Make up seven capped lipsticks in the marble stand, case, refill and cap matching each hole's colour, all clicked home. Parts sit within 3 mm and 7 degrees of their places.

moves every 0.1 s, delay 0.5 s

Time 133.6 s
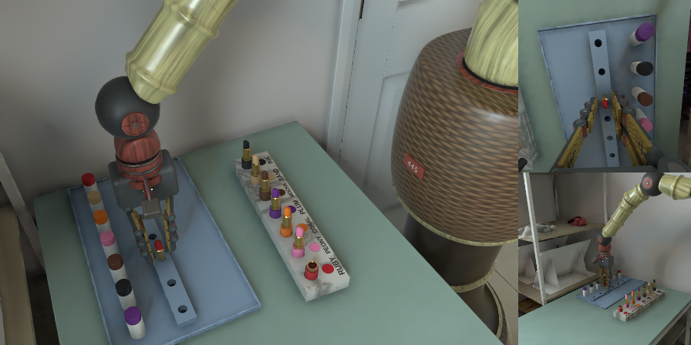C541 R459658384500600501407500463027e530519417

hold
hold
hold
R501488501
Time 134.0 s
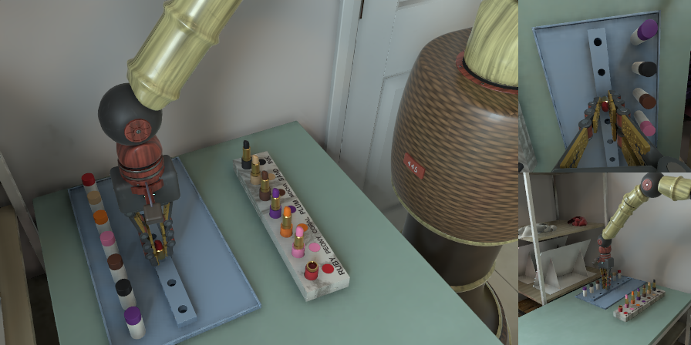C541 R459660384500600501407500463014e530520417

R502477501
R507471500
R516475498
R532480495
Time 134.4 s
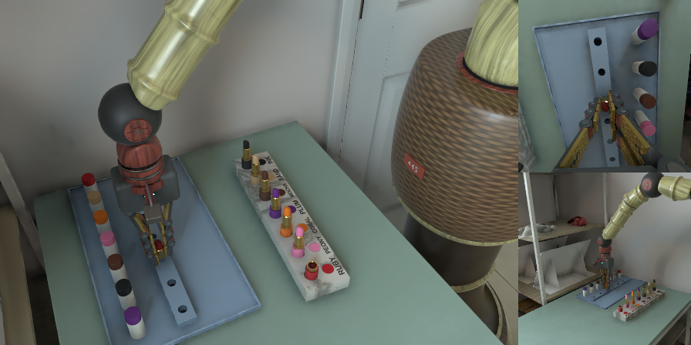C541 R459660384500600501407500463013e530520417

R545484493
R554487492
R556490492
R556493492
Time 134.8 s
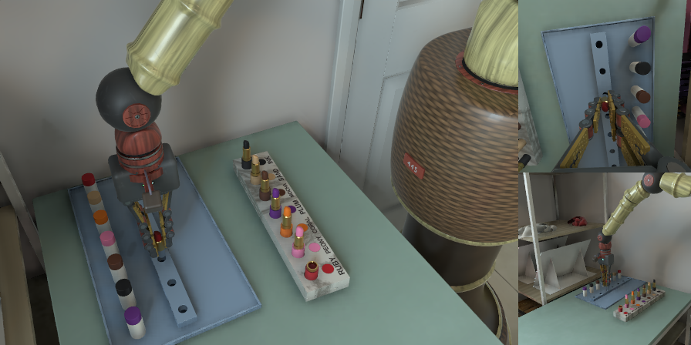C541 R460653384500600500407500463013e532514418

R555494492
R555495492
R555496492
R553497493
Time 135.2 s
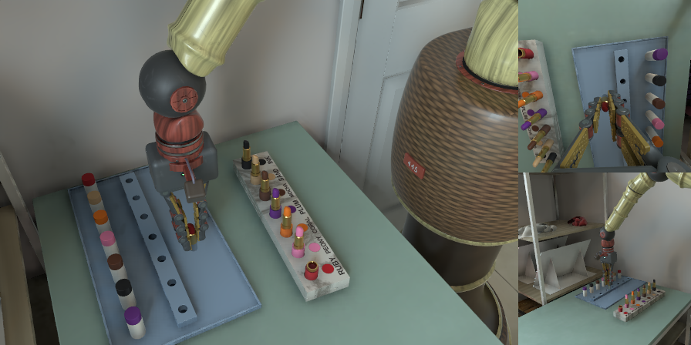C541 R477647381499600501407499463013e543502417

R548499494
R535501495
R522502497
R510501499
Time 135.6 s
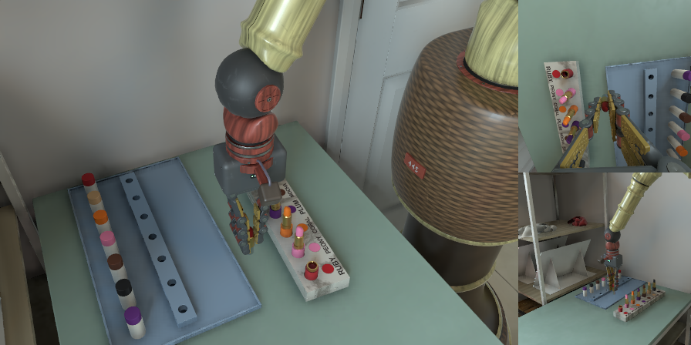C541 R501645378499600501407499463013e556493414

R503500501
hold
hold
R501503501
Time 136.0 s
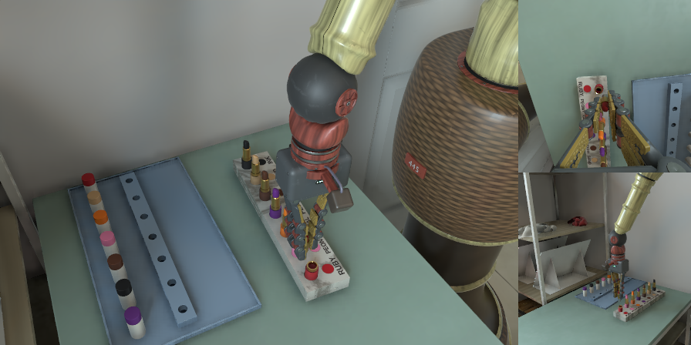C541 R521645375499600501407499463013e565488412

R501507501
R501508501
R500506501
hold
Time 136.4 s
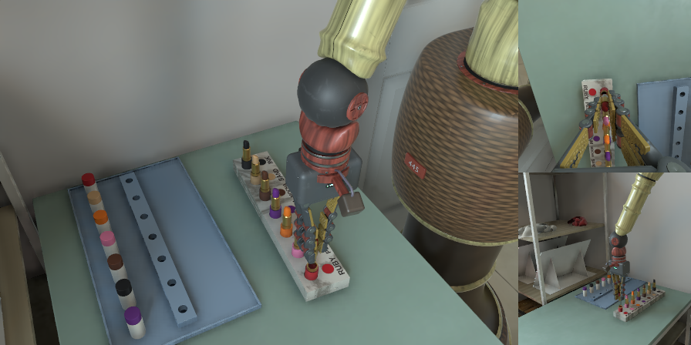C541 R523646374500600501407500463013e566488411

hold
hold
hold
R500505500
